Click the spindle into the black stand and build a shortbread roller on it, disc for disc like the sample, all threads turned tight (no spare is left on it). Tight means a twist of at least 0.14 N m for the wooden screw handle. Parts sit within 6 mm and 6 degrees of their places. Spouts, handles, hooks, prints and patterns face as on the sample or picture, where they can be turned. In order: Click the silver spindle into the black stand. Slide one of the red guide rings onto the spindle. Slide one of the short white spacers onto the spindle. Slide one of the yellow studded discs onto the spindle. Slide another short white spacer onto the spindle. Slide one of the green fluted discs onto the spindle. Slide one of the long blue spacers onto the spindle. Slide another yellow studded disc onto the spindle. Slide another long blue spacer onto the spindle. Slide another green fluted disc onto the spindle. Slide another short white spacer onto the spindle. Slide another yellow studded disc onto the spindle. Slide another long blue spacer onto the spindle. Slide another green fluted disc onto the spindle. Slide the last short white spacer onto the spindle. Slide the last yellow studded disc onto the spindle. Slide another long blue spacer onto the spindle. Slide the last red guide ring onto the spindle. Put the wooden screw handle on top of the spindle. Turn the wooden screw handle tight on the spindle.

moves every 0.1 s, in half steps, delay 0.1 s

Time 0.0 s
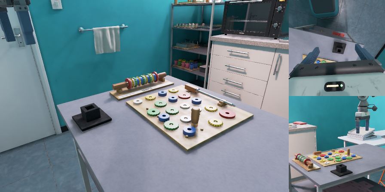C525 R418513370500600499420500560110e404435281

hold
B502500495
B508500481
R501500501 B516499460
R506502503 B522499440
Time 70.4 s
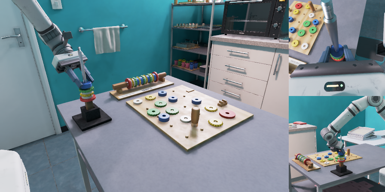C525 R444556405558571459442500418040e415459354

hold
hold
hold
R484490512500500500512
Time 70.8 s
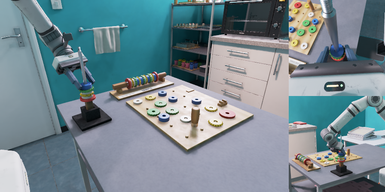C525 R444557405558571459442500418049e415459355

R466482526
R454476542
R460474550
R493484561500498500500
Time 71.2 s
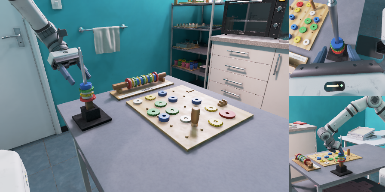C525 R437553411558571459442500418061e413461356

R533498568500496500500
R570510566500496500500
R587518559500494500500
R597522547501492499500
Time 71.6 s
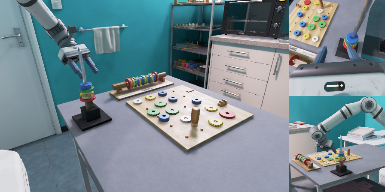C525 R445553424559571460444499417061e414468364

R601524540501492499500
R605522530501492499500
R607524521500492500500
R608524511500494500500
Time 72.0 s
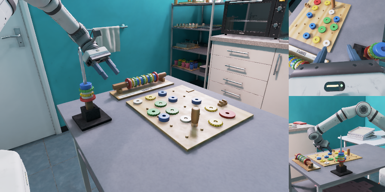C525 R466558432561571463449500414061e424475370

R609524504501494499500
R610524497501492499500
R607524492503492500500
R607524486500492500500
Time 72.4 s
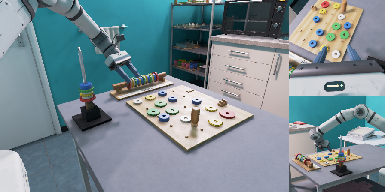C525 R488563433562571466453500412061e435480371

R607524483500494500500
R605522479500494500500
R606522475501492499500
R603522472501492499500
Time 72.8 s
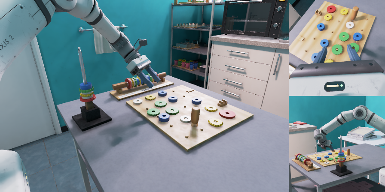C525 R511568430563571469457500410061e446483370

R605522470500494500500
R603522469500494500500
R603522469501492499500
R603522469501492499500
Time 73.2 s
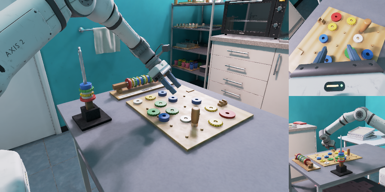C525 R532573424565571472461500408061e457486368

R603522469500494500500
R600522469500496500500
R592520473500496497500
R571514478
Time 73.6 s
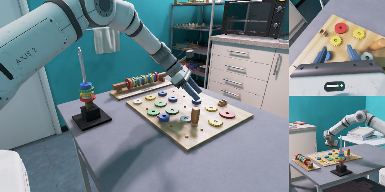C525 R556579418566571475465500406061e471493364

R545510486500498500500
R522504493
hold
hold
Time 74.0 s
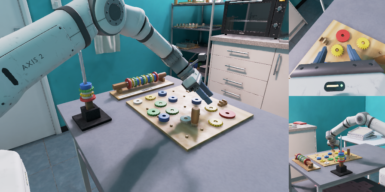C525 R562580416566571476466500406061e474496363

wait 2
R507512498
R514526496
R515538495
R510538495
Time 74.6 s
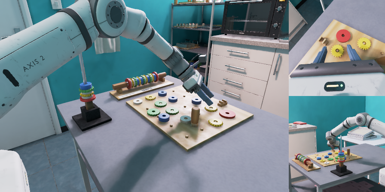C525 R564583416566571476466500406061e475498363

R506530497
R501520499500500500460
R500510500501500499460
R500504500500500500460
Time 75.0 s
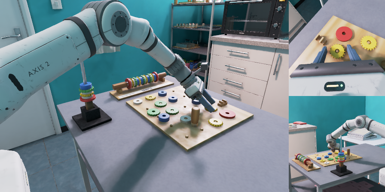C525 R565589415566571476465500406057e477503364

R501500499500500500490
R501500499500500500490
R500500500500500500490
hold
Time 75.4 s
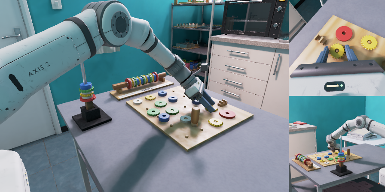C525 R565589415566571476466500406050e477503364

R500500500
hold
hold
R499476499
R493450499
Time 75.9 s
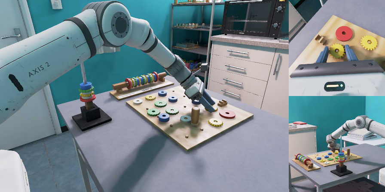C525 R565589415566571476466500406050e477503364

R472422499
R449412497
R432410495500502500500
R422416494500504500500
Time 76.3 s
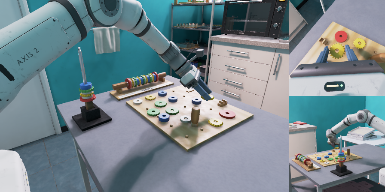C525 R558574414567571476466500406050e473491362

R416424494
R411428495499504501500
R409428493
R411430495500504500500
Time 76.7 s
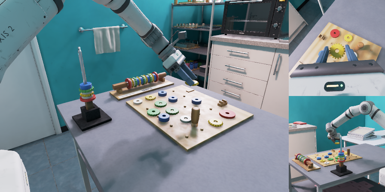C525 R541558413566571474464500407050e461475357

R411430495500504500500
R409430493
R409430493499504501500
R411430495
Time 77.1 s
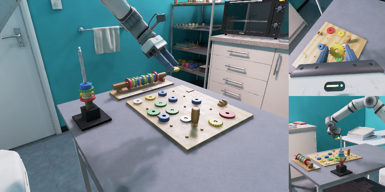C525 R522543411566571473462500407050e450463352

R411432495500504500500
R408434495500504500500
R403438494
R401444494499504501500
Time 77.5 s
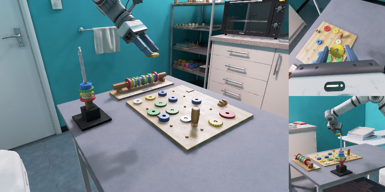C525 R503529410565571472460500408050e439454345

R398452494
R395458494500504500500
R392468494
R391474493500504500500
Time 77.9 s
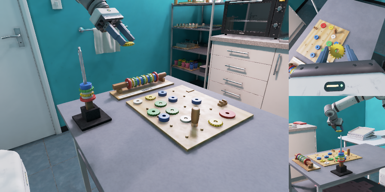C525 R482520408564570470458500409050e429449339

R388484493
R388494493499504501500
R389502494
R398508494
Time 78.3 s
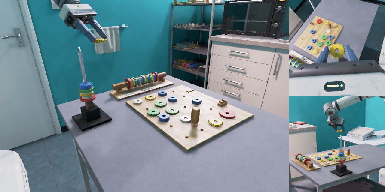C525 R456517406564570469456500410050e419446336

R420510496
R449508497
R476504500
hold
